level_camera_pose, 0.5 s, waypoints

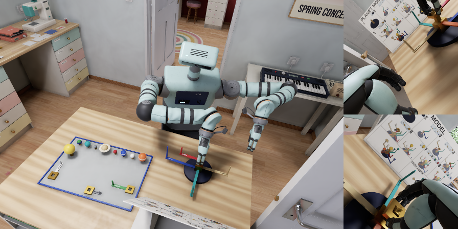R 189 787 577, -1 100 0, -36 0 -93, 29, tips 13 19 105, 20 60 105, 5 61 105. L 438 776 666, 0 100 0, 26 0 97, 43, tips 13 -11 104, 21 -67 105, 6 -67 105. Base. Camera 888, 4 67 74, 100 -7 0
R547697394499600500464500407029t500500500i500500500m500500500 L610694416500600500526500597043t500500500i500500500m500500500 B500500500

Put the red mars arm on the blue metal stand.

R547703394499600500464500407015t502519495i499490498m500490497 L610694416500600500526500597044
